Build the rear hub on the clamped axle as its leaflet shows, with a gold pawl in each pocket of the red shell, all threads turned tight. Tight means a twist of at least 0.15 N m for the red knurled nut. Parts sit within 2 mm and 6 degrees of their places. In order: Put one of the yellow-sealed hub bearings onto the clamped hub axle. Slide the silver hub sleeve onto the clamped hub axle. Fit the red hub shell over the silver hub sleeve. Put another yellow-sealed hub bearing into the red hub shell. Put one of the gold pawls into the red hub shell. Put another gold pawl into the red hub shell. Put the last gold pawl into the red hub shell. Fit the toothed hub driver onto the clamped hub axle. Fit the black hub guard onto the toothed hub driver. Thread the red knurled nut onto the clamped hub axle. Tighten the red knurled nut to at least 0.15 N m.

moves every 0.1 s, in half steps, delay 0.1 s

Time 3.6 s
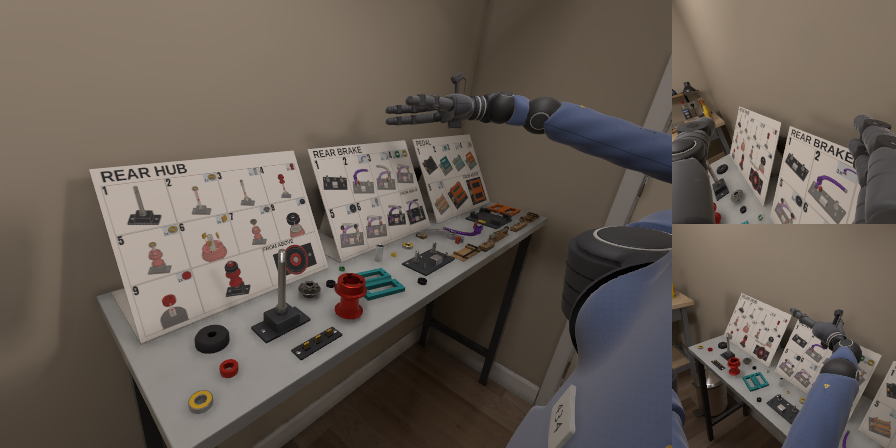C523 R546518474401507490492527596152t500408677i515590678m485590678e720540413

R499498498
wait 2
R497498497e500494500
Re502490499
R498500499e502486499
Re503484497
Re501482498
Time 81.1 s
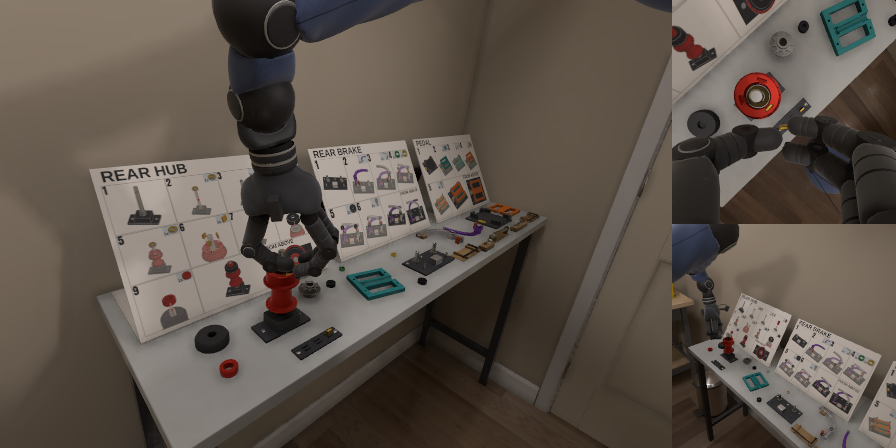C523 R491575370517597518598485486002t500487659i515513661m485509659e571446390

R464462511500584500500e470494469
R462468511502584499500e470506476
R458472514500582500500e470508478
R458480514500574500500e473518487
R463488515500566500500e477534501
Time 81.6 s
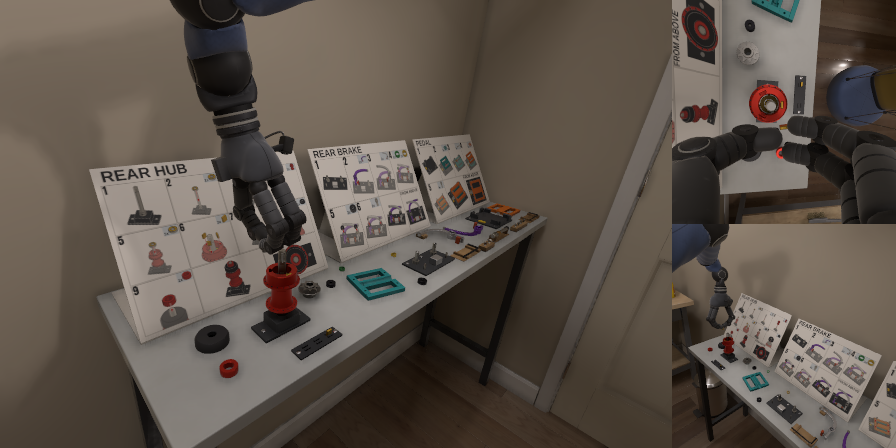C523 R481567373525597501561485423002t500487659i515513661m485509659e564444382

R474506516500558500500e483544513
R484522517500550500500
R496532514500544500500
R505540511500540500500
R513542509500532500500
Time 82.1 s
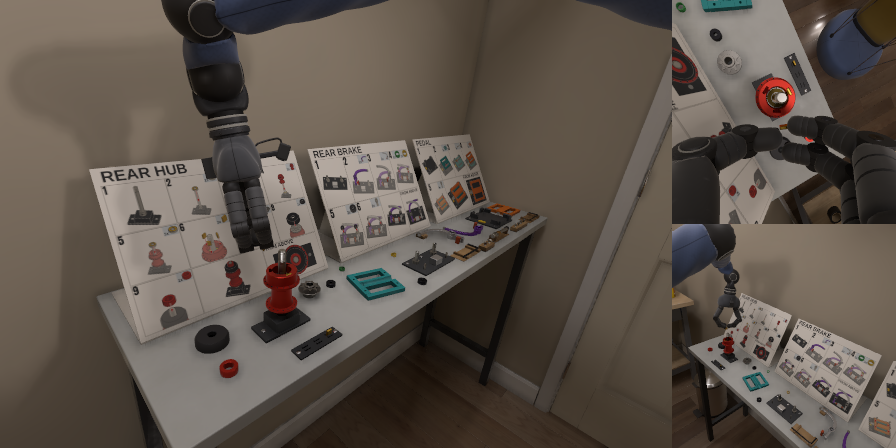C523 R476572377523597489518485403002t500487659i515513661m485509659e563453386

R516538506501520502500
R515526500501510502500
R508510498
hold
hold
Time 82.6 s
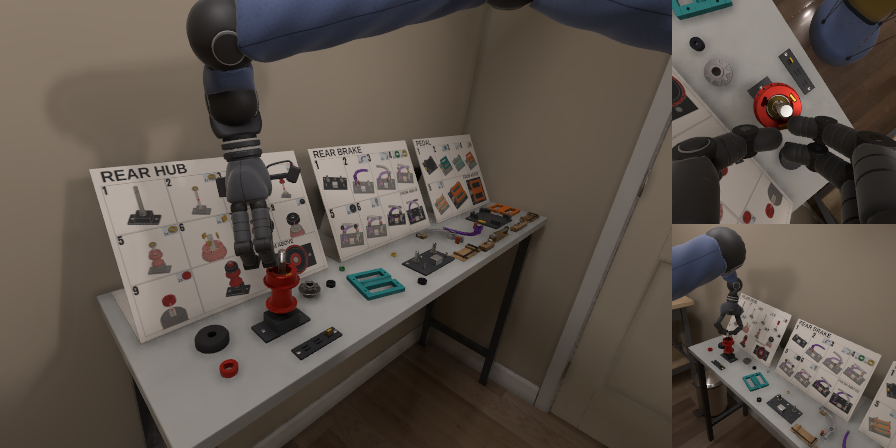C523 R478579378521597486505485401002t500487659i515513661m485509659e566460394

hold
R501502498502500501500
R501504498507500504500
R503502497
hold
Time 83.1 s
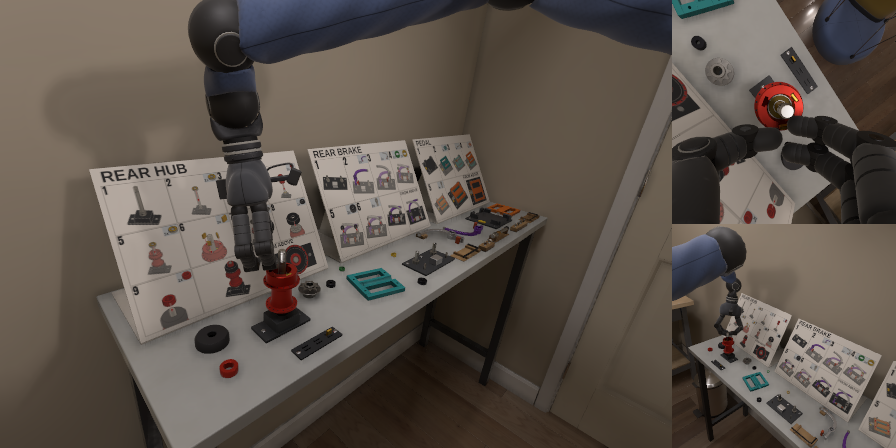C523 R478580379519598489505488401002t500487659i515513661m485509659e567460394

hold
hold
R499502498
R499504498
R501506498
R501504498
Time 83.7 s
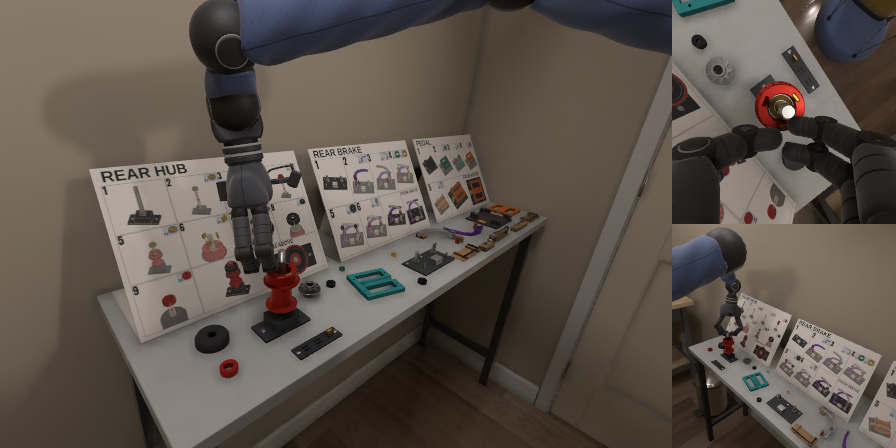C523 R478581379519598489505488401002t500487659i515513661m485509659e567460394

R501502498
hold
hold
Ri500497499
Rt500501500i500499500
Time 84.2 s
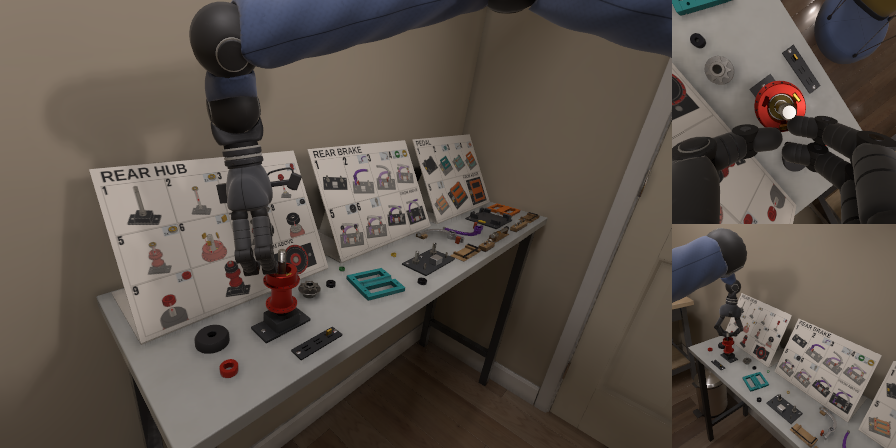C523 R478582379519598489505488401002t500487659i515513661m485509659e567461394

Rt500499500i500501500m500501500
Rt500497500i500502500m500503500
Rt500496500i500504500m500504500
Rt500498500i500502499m500505500
Rt500499500m500504501
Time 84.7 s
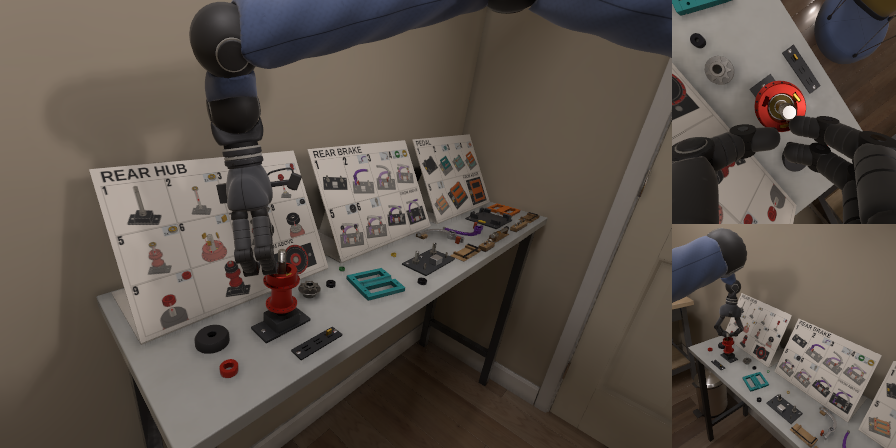C523 R478582379519598489505488401007t500484659i515515661m485512659e567461394

hold
R503492497
R503470497500498500500
R505444496500492500500e499468484
R512422492502478499500
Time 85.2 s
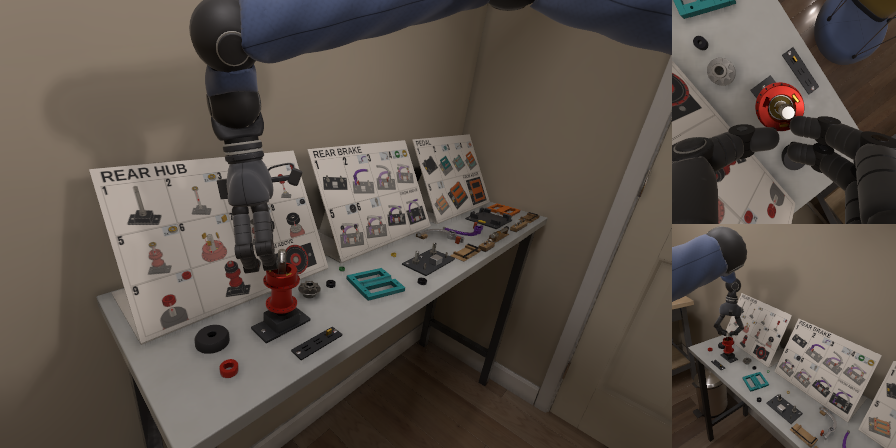C523 R478579379519598489506488401009t500484659i515515660m485515660e568460394

R523416487504462499500e503424462
R533426486506454500500e508412456
R541446484506450500500e516424464
R549470483504448499500
R552490485504446499500
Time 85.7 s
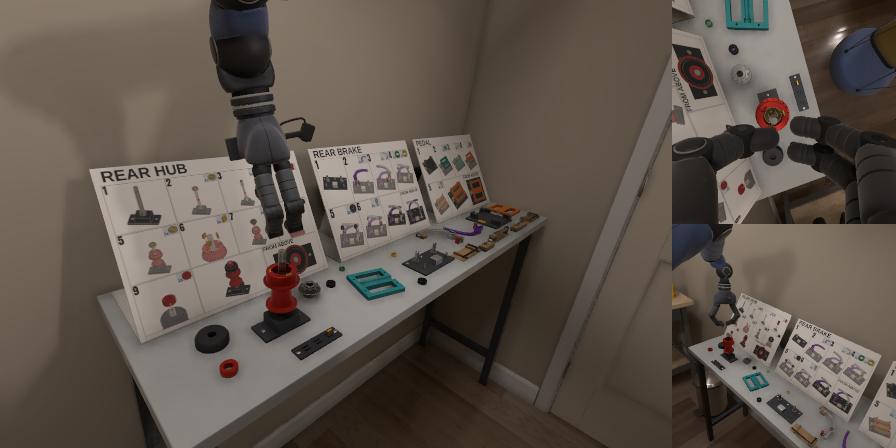C523 R486562376520598501542492410009t500484659i515515660m485515660e572440387

R552510485504442501500e526486511
R551524483507436502500e526494517
R549536483507430502500e525494515
R545544482505426503500e525502520
R541554484504424505500e529530541
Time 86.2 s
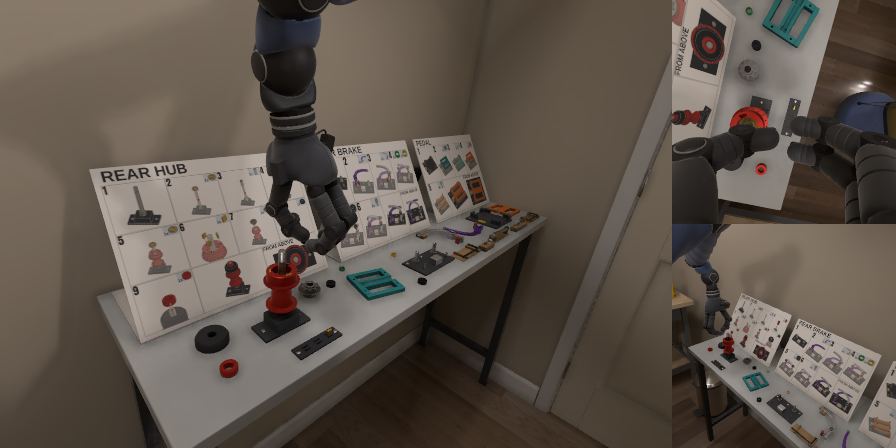C523 R499568373514598516585496448009t500484659i515515660m485515660e580434389

R536560489504422505500e535554561
R531566493504422507500e535572569
R527568494502424508500e541582573
R523572493500428506500e544598577
R521578492500434506500e546612576
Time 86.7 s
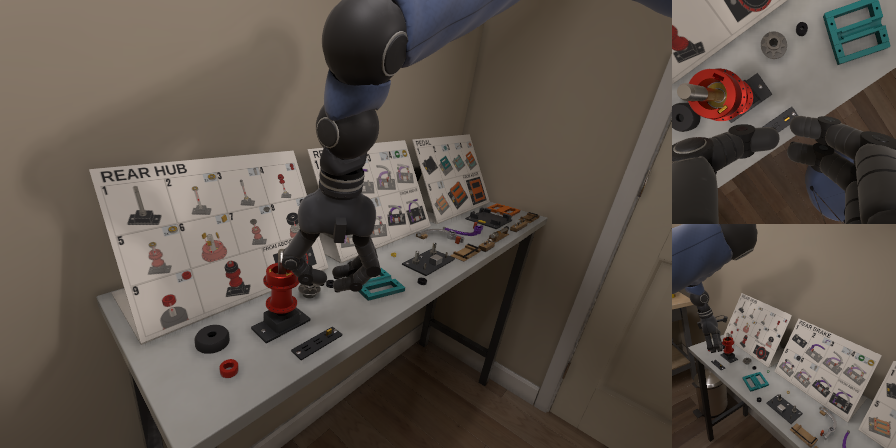C523 R507585371495597522599501515009t500484659i515515660m485515660e589446402

R515578495500446506500e540610563
R510574497499460504500e532600551
R506562498499476502500e522588537
R503548497501488502500e511562524
R503524497e508534514
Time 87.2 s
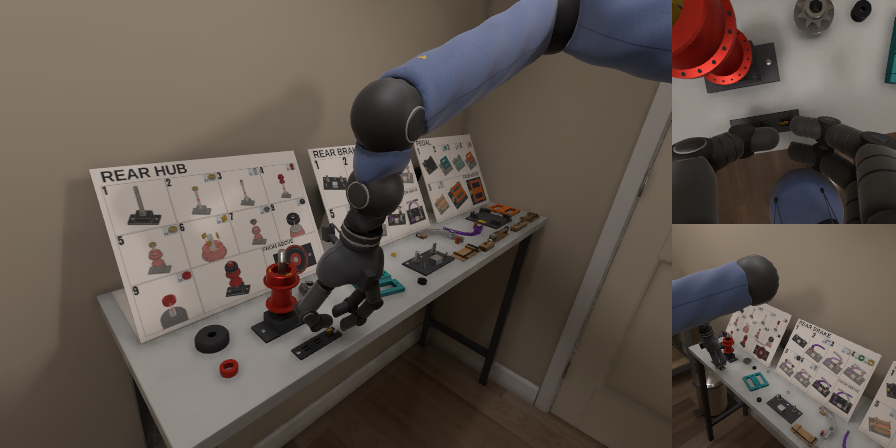C523 R509604371485597518586504551009t500484659i515515660m485515660e597471416

R503506497e506512507
hold
hold
R498504499499500502500
R496510499
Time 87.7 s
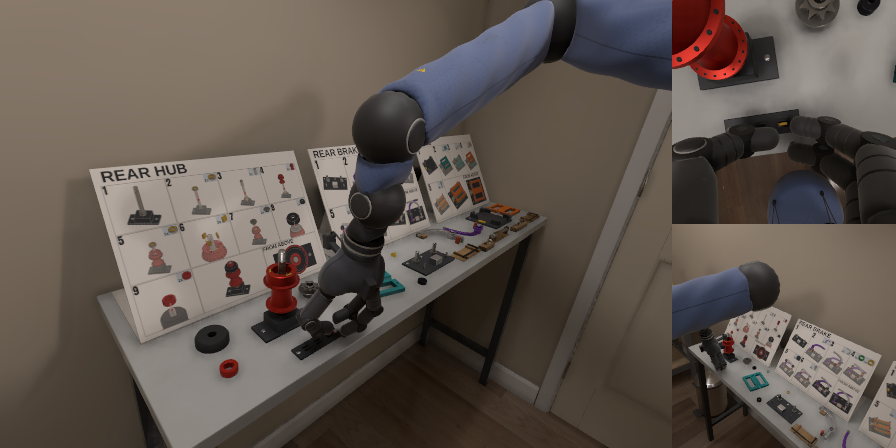C523 R509606371484597518585505552009t500484659i515515660m485515660e597475417

R498512499
R499508496
R501504496
R501502496
hold
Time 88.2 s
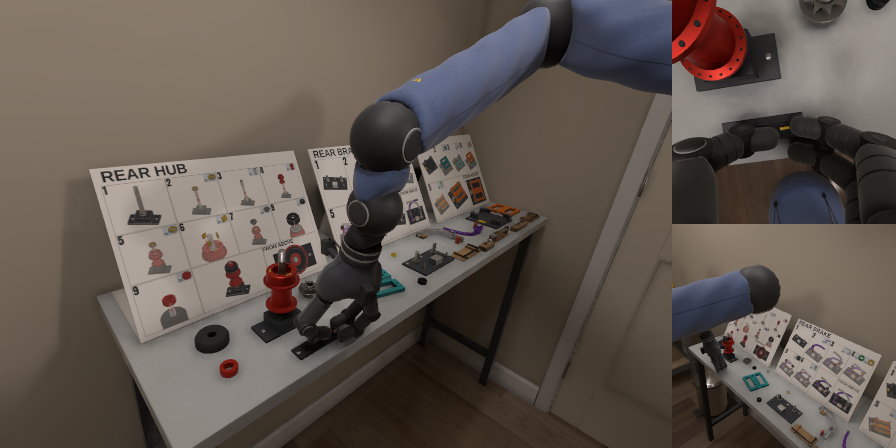C523 R508609371483597517585506552009t500484659i515515660m485515660e597477418

hold
hold
Rt500506500i500495500m500495500
hold
Ri500495500m500495500
Rt500499500i500499500m500495500
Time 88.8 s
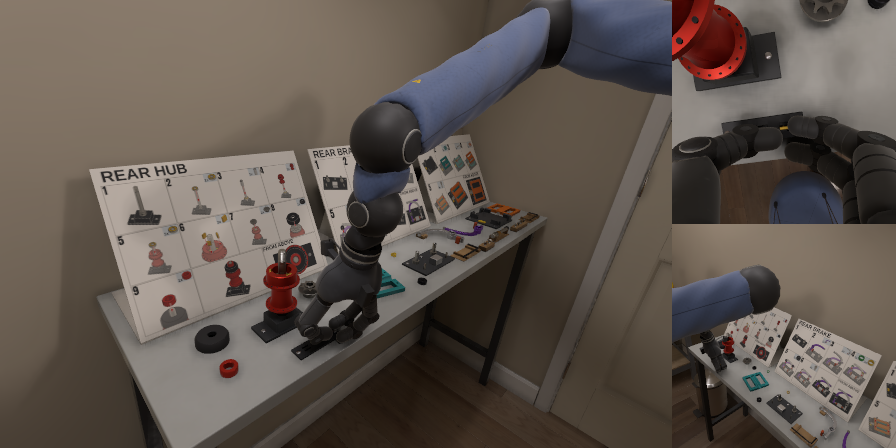C523 R508609371483597517585506552002t500487659i515513661m485511660e597477418

Rt500501498i500497498m500500499
Rt500503497m500500498
R501496498i500497498
R501492498i500496498m500499499
R501488498t500503499m500499500
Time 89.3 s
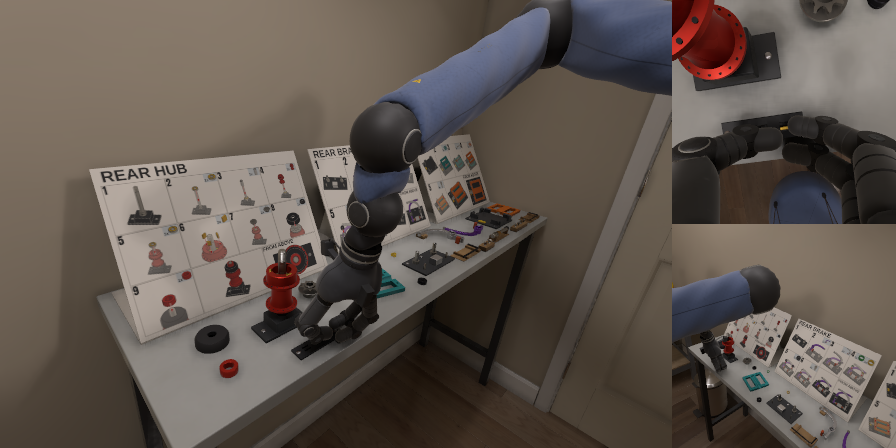C523 R508609371483597517585506552002t500487658i515513661m485509658e597477418

R501484498
R501472498
R499450498
R498424501500506500500
R495402504500514500500e514450492
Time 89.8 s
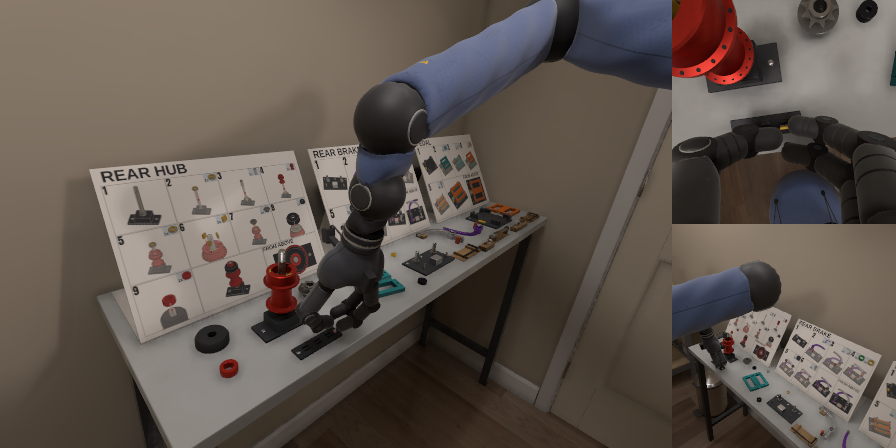C523 R508601371483597517586506552001t500487659i515513661m485508658e599474418

R493406504500534500500e497446482
R491424505499562498500e473452473
R491444505499582498500e451442456
R489454505501590498500e444428444
R489460505501592498500e446432443
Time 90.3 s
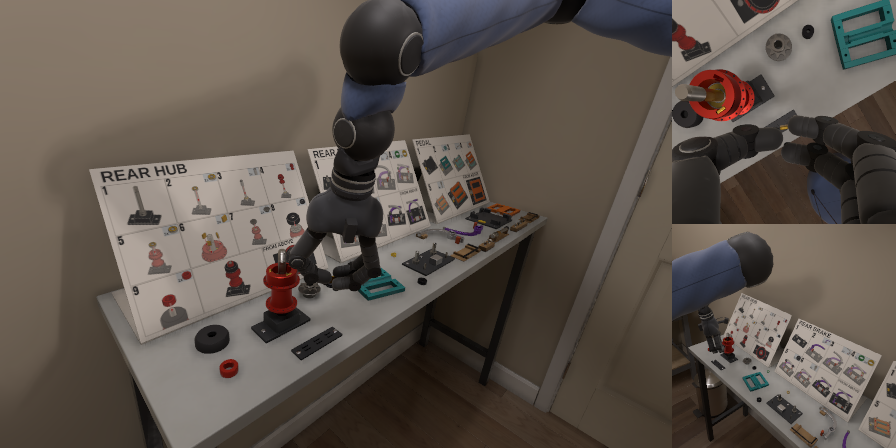C523 R507582373492597522600506506001t500487659i515513661m485508658e596460412

R492466507501592498500e452438443
R490468509499592498500e457458454
R490470509499592498500e464472463
R489472512499594498500e470480469
R489474512502592499500e475496480
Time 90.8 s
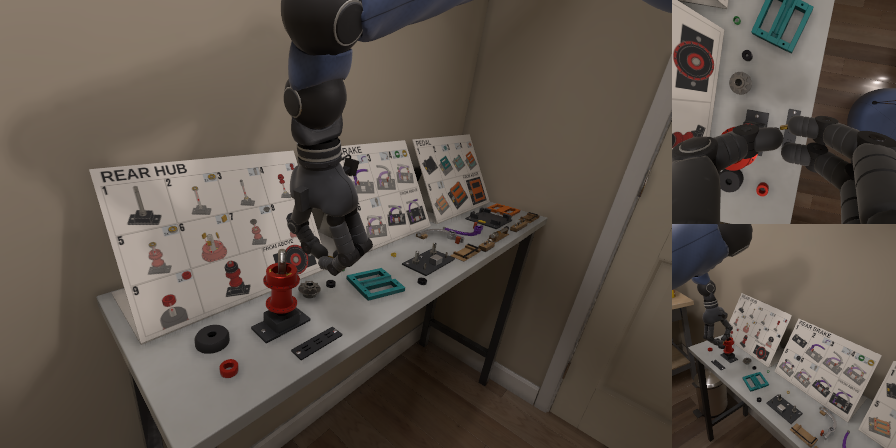C523 R504574376513597520571505429001t500487659i515513661m485508658e585445399

R486474510502592499500e481496485
R489478512499592498500e485500490
R488478514499592498500e492510502
R488482514500590500500e499508504
R486484517500590500500e504508507
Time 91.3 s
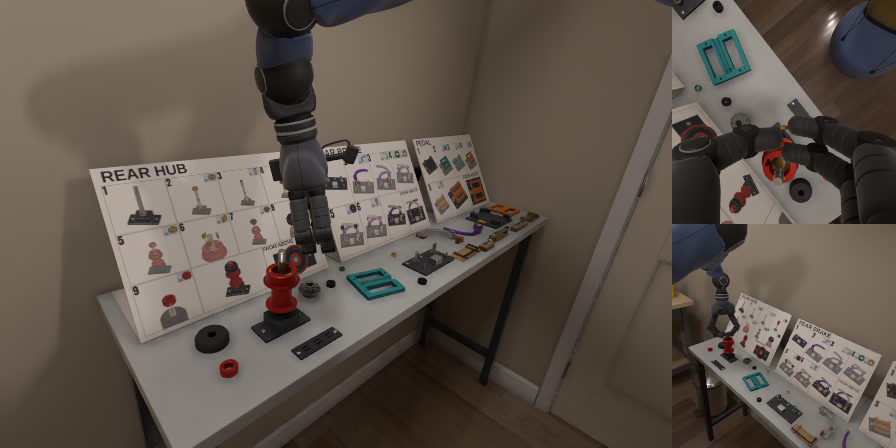C523 R501569379524597504494505400001t500487659i515513661m485508658e581444396

R486484517500590500500e510524520
R484488517500588500500e517542535
R484492517500586500500e522548539
R482496518498586501500e525550541
R482502516498586501500e529552541
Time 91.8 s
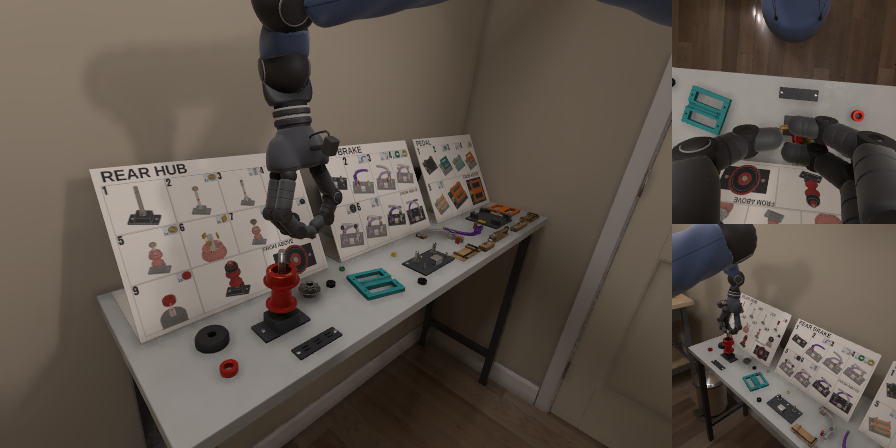C523 R497567384519597486424505435001t500487659i515513661m485508658e586449402

R482506516500586500500e532554543
R485514513500584500500e533556542
R484518509500582500500e537556541
R485524505498580501500e536558537
R485528500498572501500e532554532
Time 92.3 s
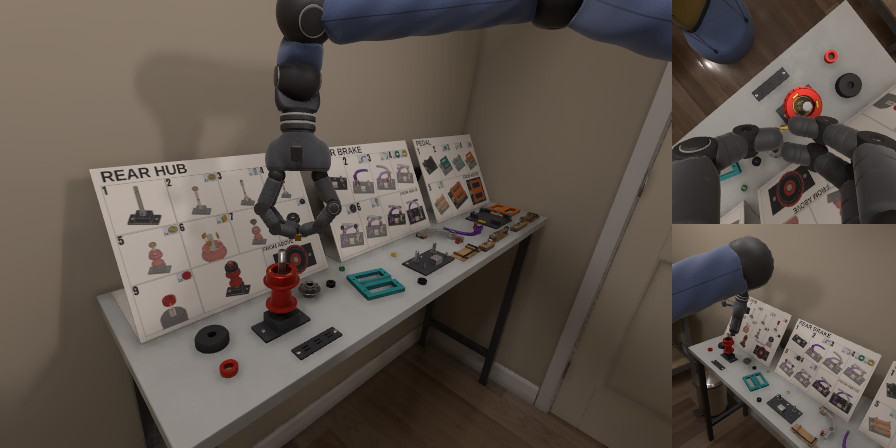C523 R491570388504597476400506506001t500487659i515513661m485508658e595462413

R488532495500560500500e524548526
R491530490501544502500e516542520
R494528485501526502500e508532512
R497518488501514502500e502520506
R498506492
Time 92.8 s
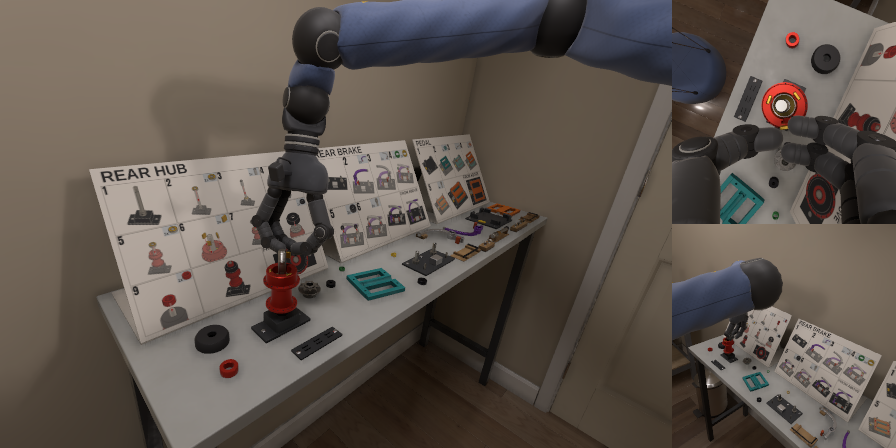C523 R488579387494597477412506546001t500487659i515513661m485508658e601472418

hold
R503498497
hold
hold
R501500496499498498500
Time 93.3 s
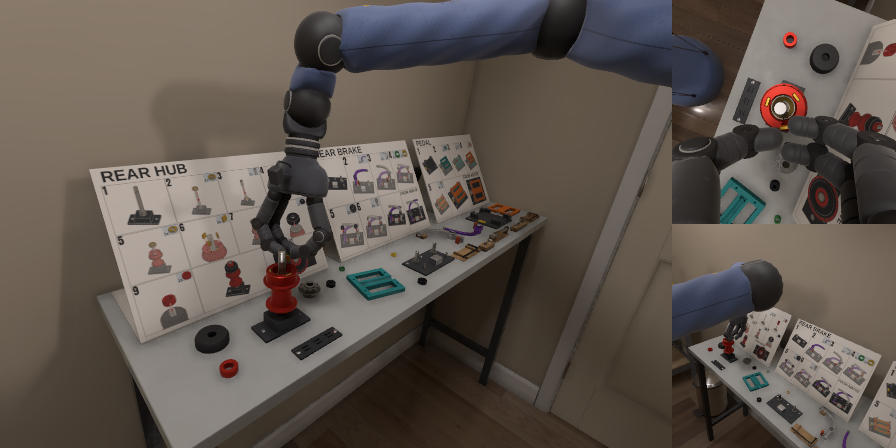C523 R488580386493597477412505548001t500487659i515513661m485508658e601473419

R501504496501498496500
hold
hold
R501496498
R501496498499500498500
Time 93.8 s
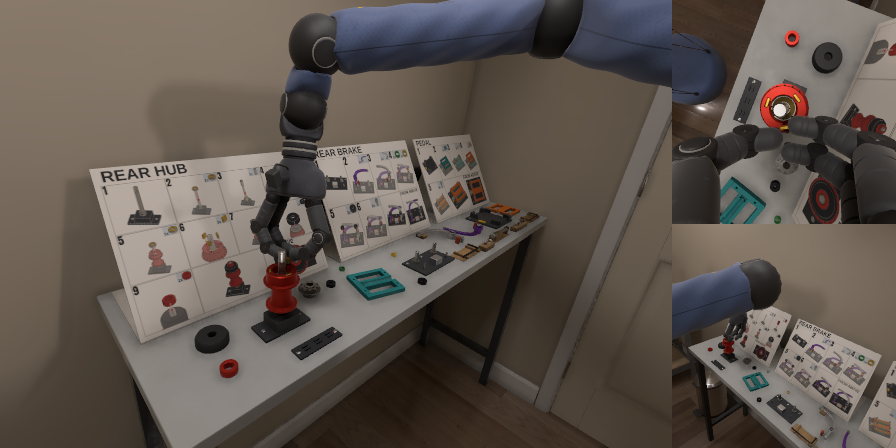C523 R488581386495597477412507547001t500487659i515513661m485508658e599473418

hold
R499498496500500500500
hold
R501500498i500495497
R501502498
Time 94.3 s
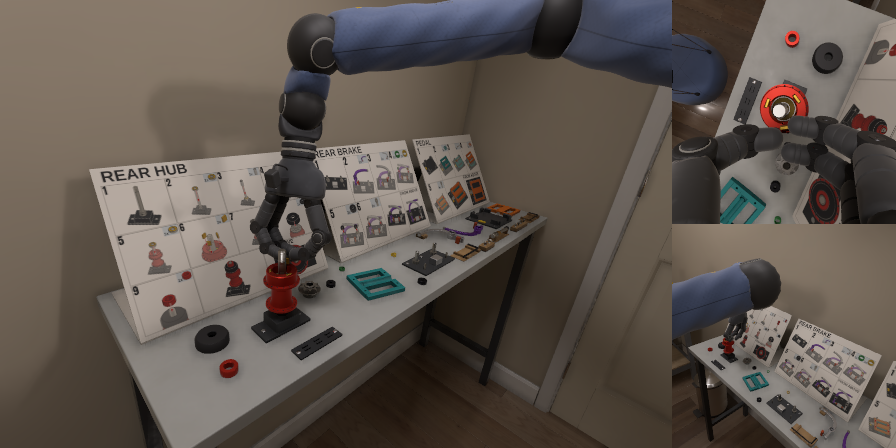C523 R488581386496597477412508547001t500487659i515513661m485508658e599473418

R501504498
R499504498
hold
hold
hold
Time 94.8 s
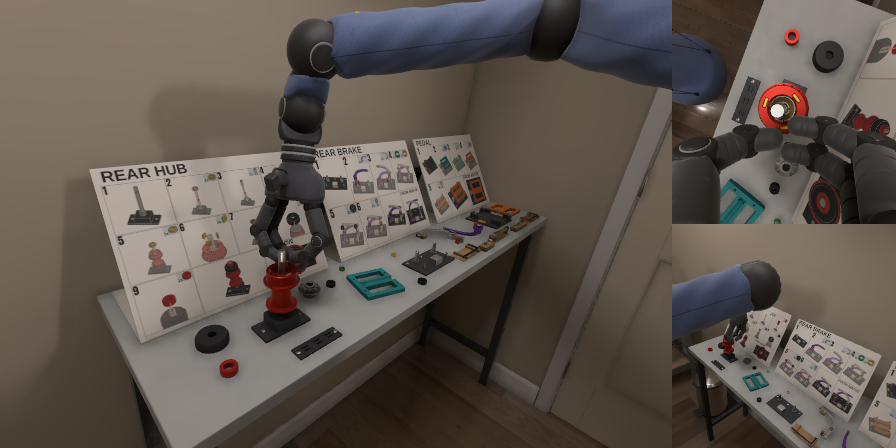C523 R487582386496597476412508547001t500487659i515513661m485508658e598474418

Rt500501499i500497498
R501498498t500499500i500499500
Rt500498500i500502500m500502500
Rt500497500i500504500m500503500
Rt500497500i500503500m500505500
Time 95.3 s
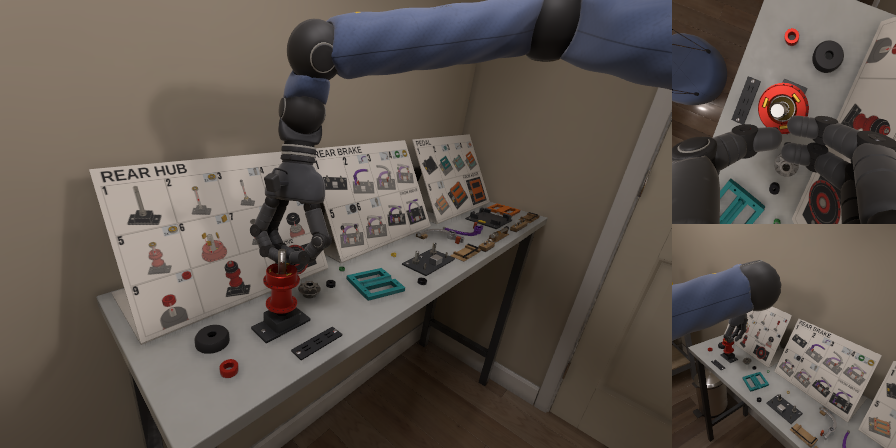C523 R487582386496597477412508547003t500486659i515513661m485509658e598474418

Ri500501500m500505501
hold
hold
R502492499t500494500i500506500m500507501
R504482501m500507501
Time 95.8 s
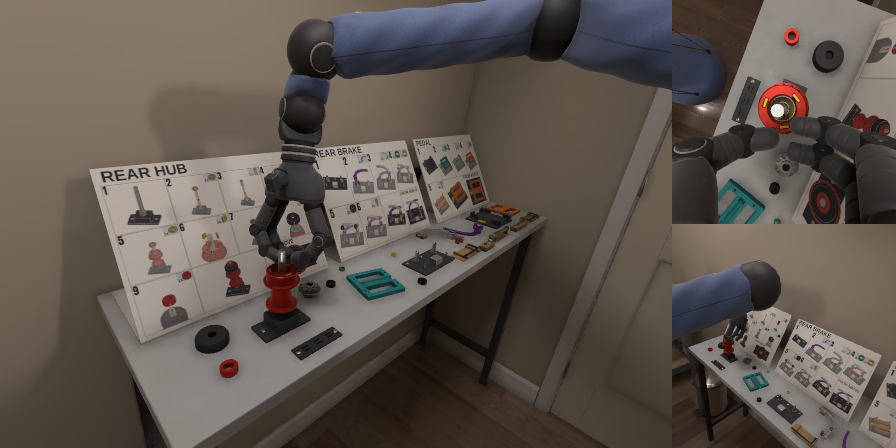C523 R488582386496597477412508547009t500483659i515515660m485514659e598474418

R507482510502498499500
R514496525504494499500
R520516540510486499500
R526532551516474499500e493496496
R526540553523466499500e489490493
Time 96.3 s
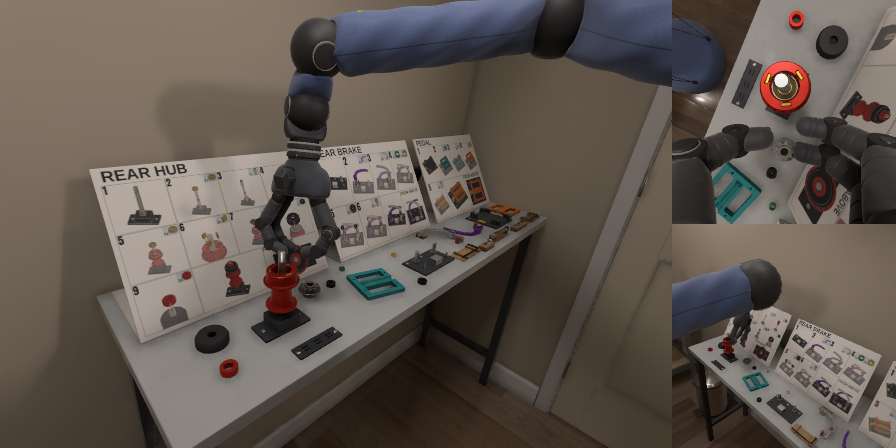C523 R491583393498598481409506540021t500477659i515521661m485521660e600473418

R526542551525464501500e488494493
R521540544521468502500e495498497
R520536540517474501500e498506501
R516532533513482500500
R514526525509490502500
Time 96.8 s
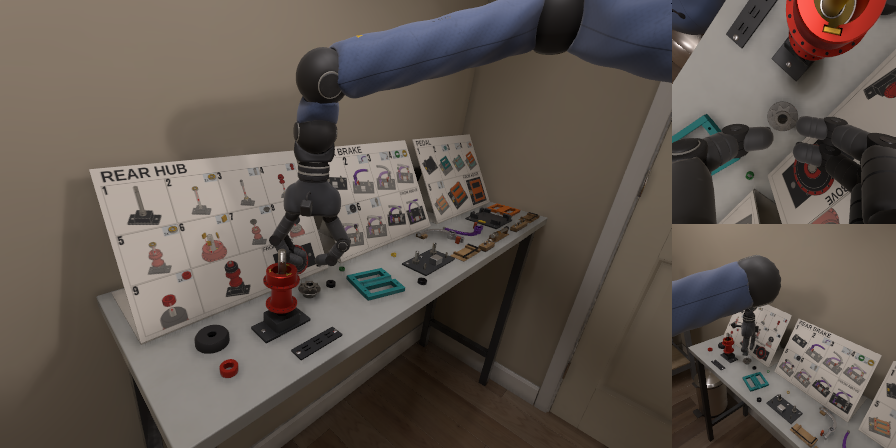C523 R497594407500600498401501514021t500477659i515521661m485521660e599471417

R509516516
hold
R502498499
hold
hold
R497504484
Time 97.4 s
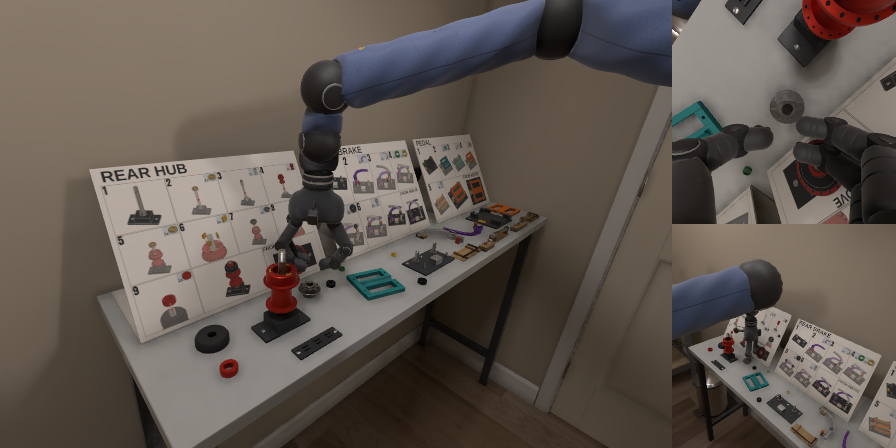C523 R498598410500600500401500511021t500477659i515521661m485521660e601473418

R496514472
R495518470499500498500
R498516478
R498516486
R502518493
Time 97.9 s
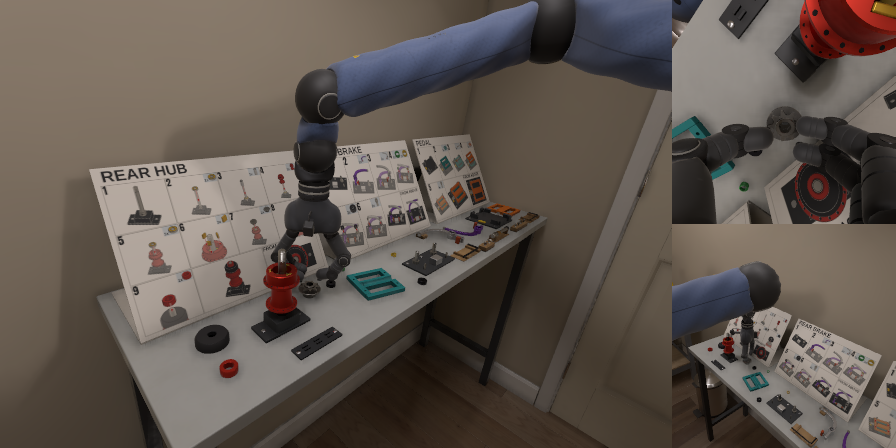C523 R497602405501600500401501511021t500477659i515521661m485521660e598475418

R501516498
R501512498e496504499
R501506498e496504499
R501500498
R501498498
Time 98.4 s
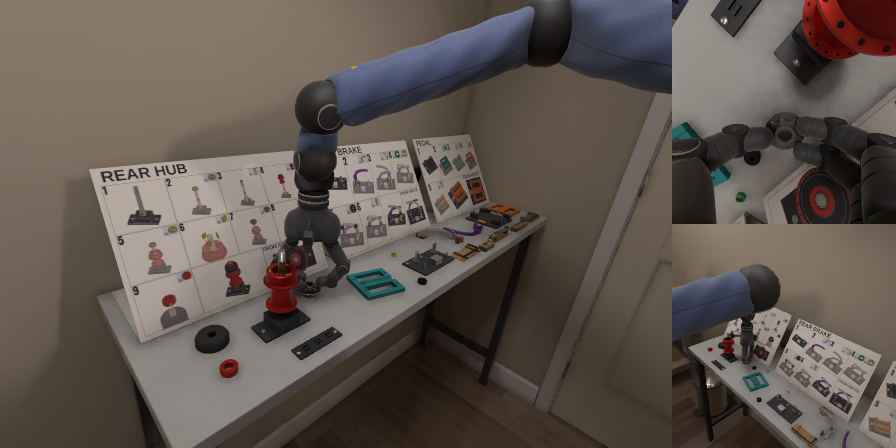C523 R497606405501600500401501511021t500477659i515521661m485521660e597476418

hold
Rt500506500i500494500m500495500
hold
Rt500506500m500495500
Rt500501500i500494500m500495500
Rt500499499i500494499m500499499
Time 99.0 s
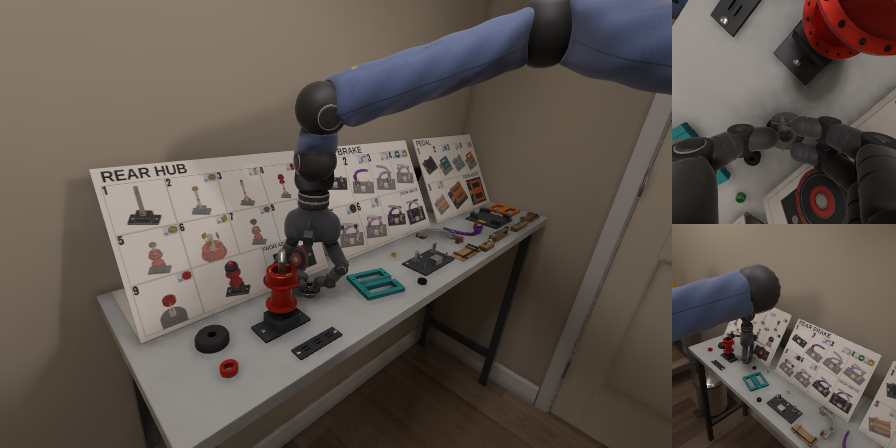C523 R497606405500600500401501511012t500482660i515516661m485518661e597477418

Ri500494500
Rt500503497i500498498m500497498
Rt500507497i500499498m500495498
R501494498
R501488498t500507497i500498498
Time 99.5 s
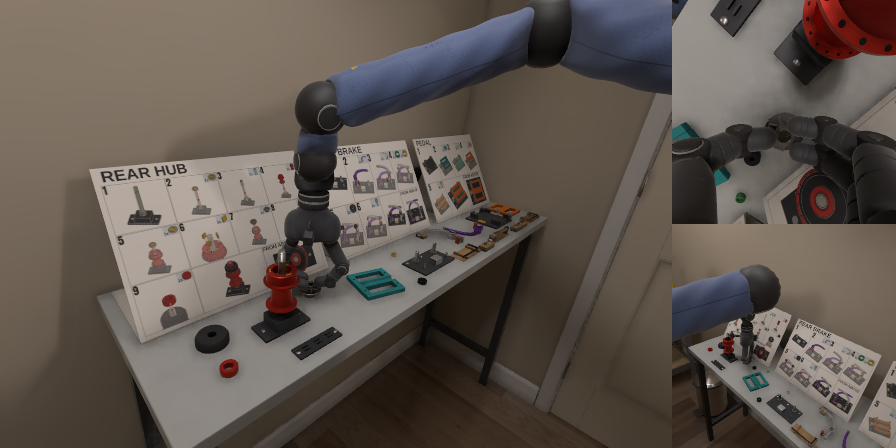C523 R497606405501600500401501511011t500481659i515512660m485517660e597477418

R501474496m500494497
R501454496500498500500
R498432492m500493496
R494414487500496500500i500497498e503460491
R490400480500492500500t500507496i500496498m500492496e497450484
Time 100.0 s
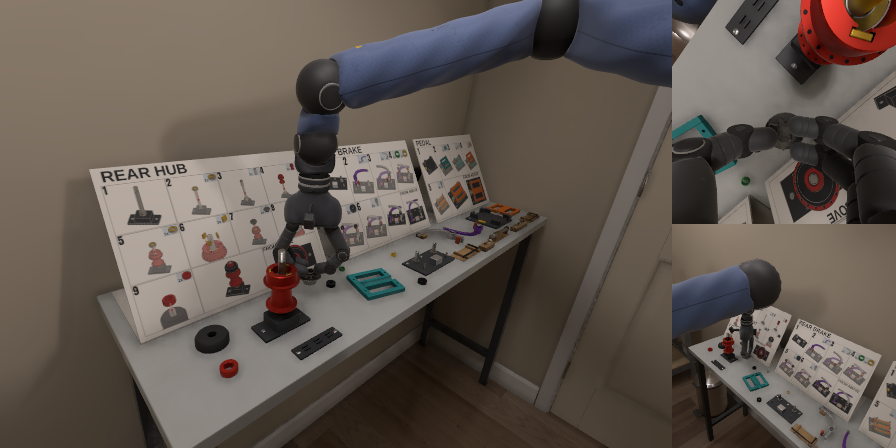C523 R496595404500600500401500510011t500482659i515513660m485517661e598473418

R483394472500488500500t500508495m500491495e492448479
R480396462500486500500i500495497e484450475
R476400455500486500500e477452471
R473412450499488498500
R471434446499492498500
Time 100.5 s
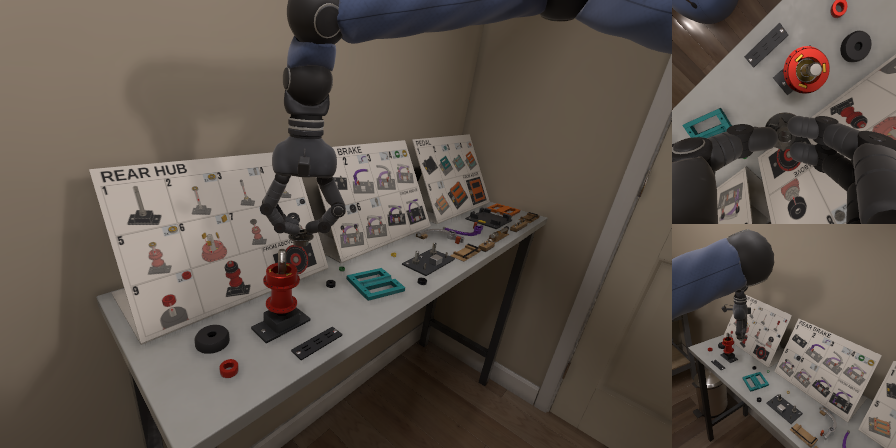C523 R491570396499600500400499499011t500482659i515513660m485517661e598459413

R473458452
R478478463500498500500
R486492473
R492500479
R495500485
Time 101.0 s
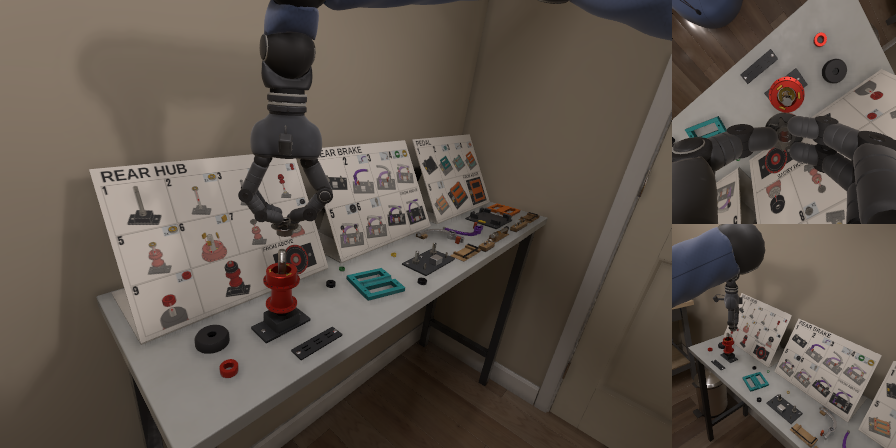C523 R485563386500600500400500496011t500482659i515513660m485517661e591454407

hold
hold
hold
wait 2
R503500482e496502499
R505504467501500502500e498502501
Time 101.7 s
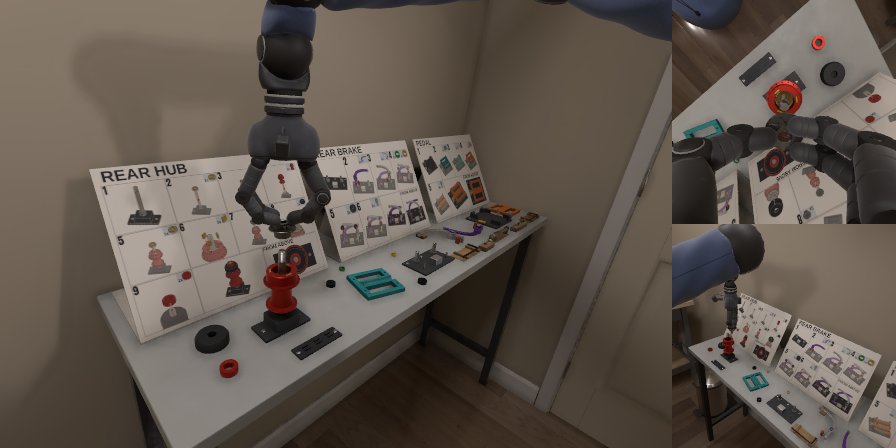C523 R485563385500600499400500496011t500482659i515513660m485517661e590454407

R505508467e496506501
R503508476e496508501
R502508487
R502508493i500496498
R501508498
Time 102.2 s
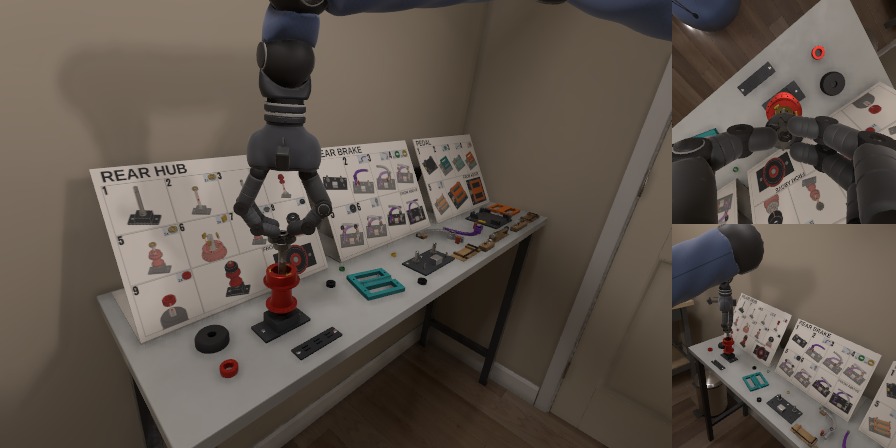C523 R486566379499600500400499496011t500482659i515513660m485517661e589454407

R501508498
R501510498
R501514498
R501522498
R501530498
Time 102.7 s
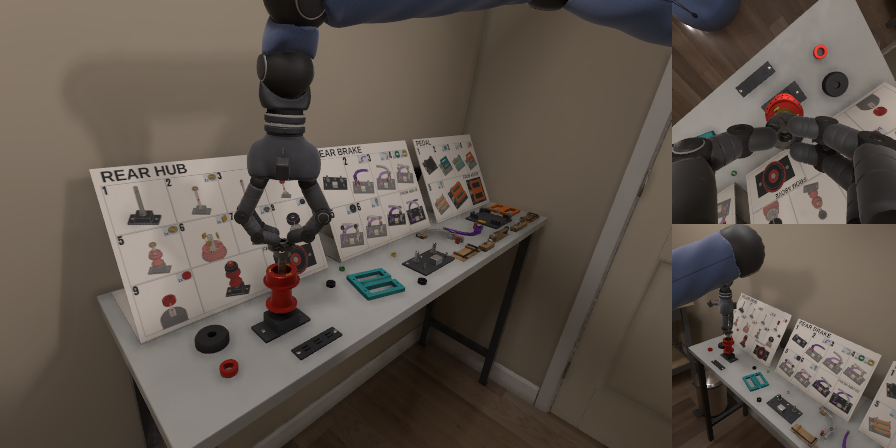C523 R486570379499600500400499496011t500482659i515513660m485517661e589456407

R501534498
R501534498
R502528499
R502516499e497512503
R502508499e498504501
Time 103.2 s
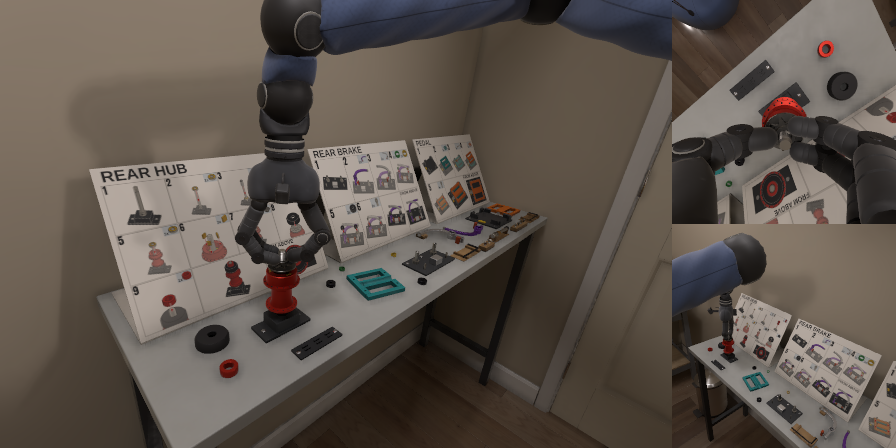C523 R486578379499600500400499496011t500482659i515513660m485517661e587461408

R501504498
hold
hold
hold
R502498499t500506497i500497499m500492496
Rt500502499i500499500m500497499
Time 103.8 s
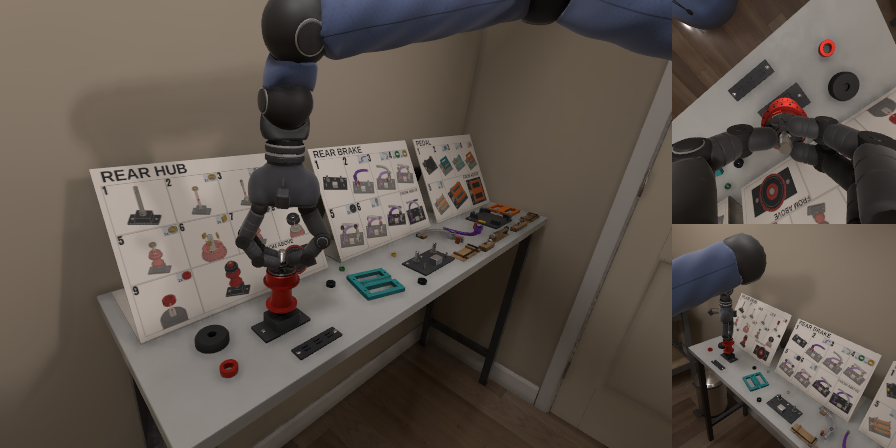C523 R486580379499600500400499496011t500482659i515513660m485517661e587461408

Rt500499500i500501500m500501500
Rt500498500i500503500m500502500
Rt500496500i500504500m500504500
Rt500495500i500505500m500505500
Rm500505500
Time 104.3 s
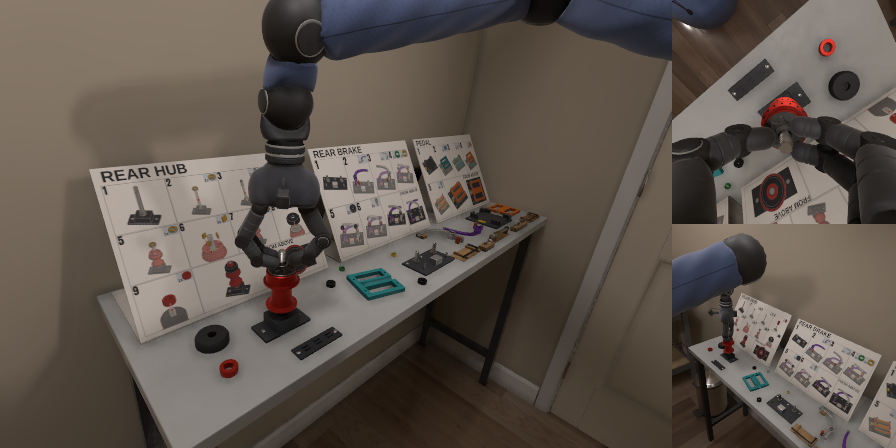C523 R486580379499600500400499496016t500479659i515516660m485519661e587462408

R501496496t500498500m500504500
Rm500502500
Ri500502500m500499500
R501494498t500497500i500506500m500502500
R499474498t500489500i500514500m500510500
R497454497500498500500t500485505i500519508m500517508
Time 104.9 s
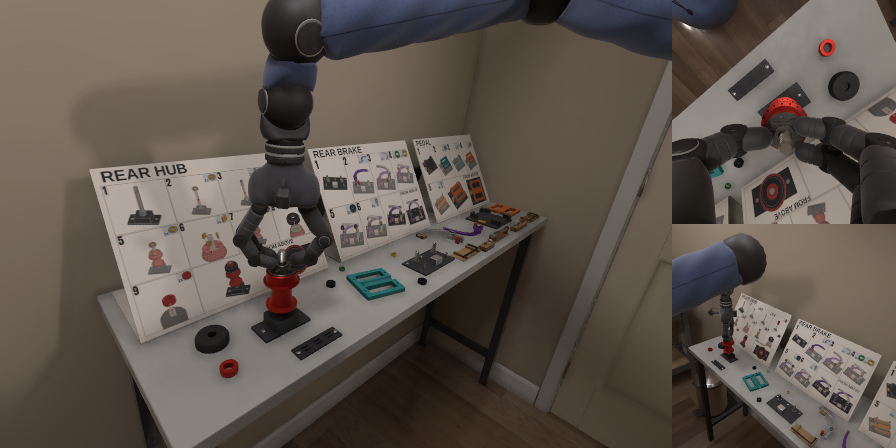C523 R486580379499600500400499496023t500476659i515520660m485523661e587461408

R489444491500492500500t500485508
R480448487500486500500t500491507i500510507
R466460483500480500500e469478472
R453474481500474500500
R441492476502464499500t500499501
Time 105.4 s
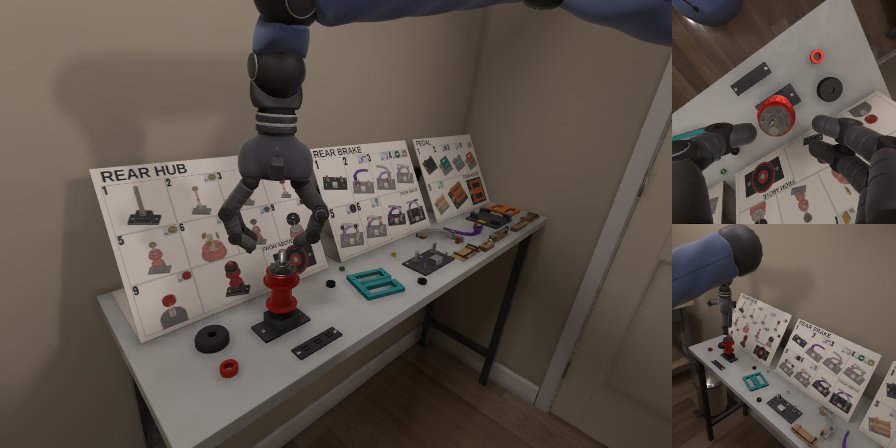C523 R482569378499600499401499489058t500459666i515539668m485539668e585456405

R437510477502456499500t500500499
R438528475502448499500
R441540478501442502500e435514457
R446552479501440502500e440518459
R453558481501440502500t500500501e443524463
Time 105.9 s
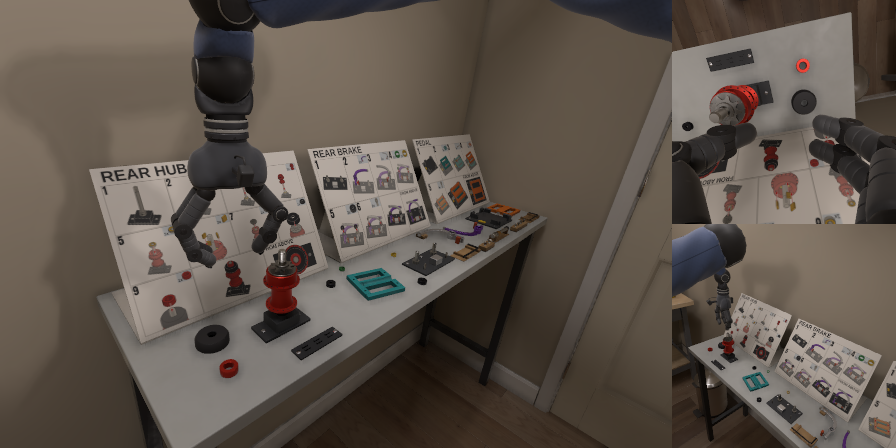C523 R465573372501600499415500447059t500459666i515540669m485540669e569455393

R461568482501442502500e448542474
R469574486503448503500e457562488
R479574492501460504500e468564497
R488566493501472502500e474554497
R494552495501484502500e482552503
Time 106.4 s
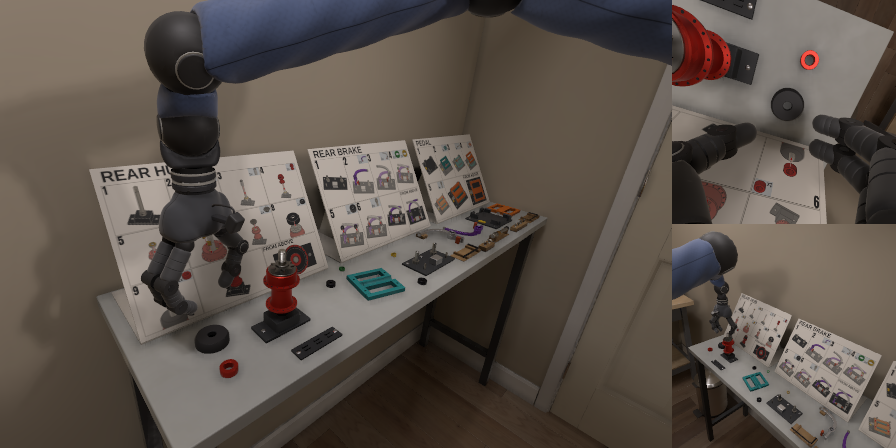C523 R455591369501600500449500414059t500459667i515540669m485540669e557465387

R496538495e491554511
R501522498501498502500e495540510
Re497518503
hold
hold
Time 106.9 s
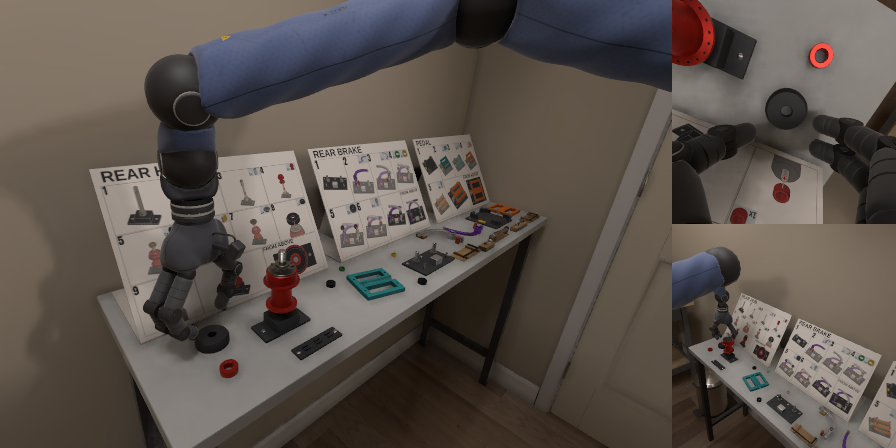C523 R454601369500600500456500410059t500459667i515540669m485540669e555474389

R512504492
R521514487
R523516487
R518514490
R510516493
